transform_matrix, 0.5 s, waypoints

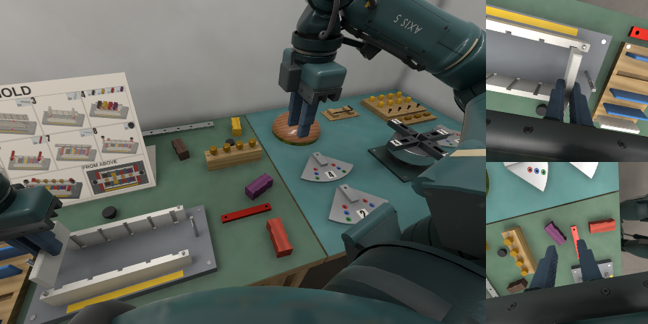R 327 -312 239, 0 0 -100, -96 27 0, 29. L 402 149 118, -1 0 -100, 26 96 0, 9. Base. Camera 99 -44 464, 61 -39 -69, -53 -85 0
right matrix: -0.265 -0.964 -0.002 0.327 -0.964 0.265 -0.004 -0.312 0.004 0.001 -1.000 0.239; gripper: 0.029
left matrix: -0.964 0.264 -0.008 0.402 0.264 0.964 -0.001 0.149 0.007 -0.003 -1.000 0.118; gripper: 0.009
base: 0.000 0.000 0.000

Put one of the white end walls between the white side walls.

left matrix: -0.967 0.256 0.000 0.403 0.256 0.967 -0.008 0.149 -0.002 -0.007 -1.000 0.109; gripper: 0.000
